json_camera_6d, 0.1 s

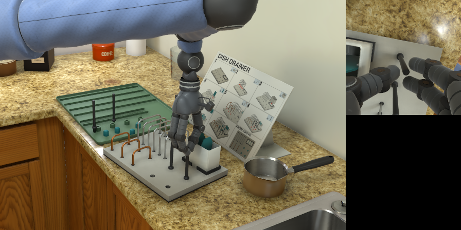R 43 95 1452, -3 96 29, -66 20 -72, 7, tips 0 -16 176, 15 17 178, -15 10 176. Base. Camera 839, 4 -90 -43
{"arm": {"position": [0.043, 0.095, 1.452], "rotation": [0.747, 0.215, -0.629, -0.664, 0.200, -0.720], "gripper": 0.007, "thumb": [0.000, -0.016, 0.176], "index": [0.015, 0.017, 0.178], "middle": [-0.015, 0.010, 0.176]}, "base": [0.000, 0.000, 0.000]}

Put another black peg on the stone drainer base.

{"arm": {"position": [0.040, 0.079, 1.448], "rotation": [0.747, 0.215, -0.629, -0.664, 0.200, -0.720], "gripper": 0.013, "thumb": [0.000, -0.019, 0.177], "index": [0.015, 0.017, 0.178], "middle": [-0.015, 0.017, 0.178]}, "base": [0.000, 0.000, 0.000]}
